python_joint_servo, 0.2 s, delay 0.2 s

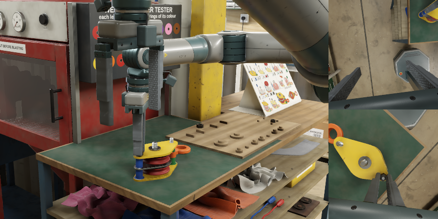R joints 88 -6 -90 72 -93 89 52, 597 167 90, 0 0 -100, -45 89 0, 18. L joints -10 116 23 126 117 -84 42, 409 419 282, 0 0 -100, 0 -100 0, 128. Torso joints 738. Base. Camera -68 985 474, 56 -79 -25, -81 -58 2
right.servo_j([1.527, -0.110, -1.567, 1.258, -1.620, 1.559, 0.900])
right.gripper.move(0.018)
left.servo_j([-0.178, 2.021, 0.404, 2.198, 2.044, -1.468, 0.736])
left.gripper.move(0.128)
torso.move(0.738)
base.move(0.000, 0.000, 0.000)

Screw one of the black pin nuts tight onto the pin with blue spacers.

right.servo_j([1.516, -0.109, -1.554, 1.257, -1.626, 1.570, 1.893])
right.gripper.move(0.009)
left.servo_j([-0.177, 2.021, 0.404, 2.199, 2.045, -1.469, 0.736])
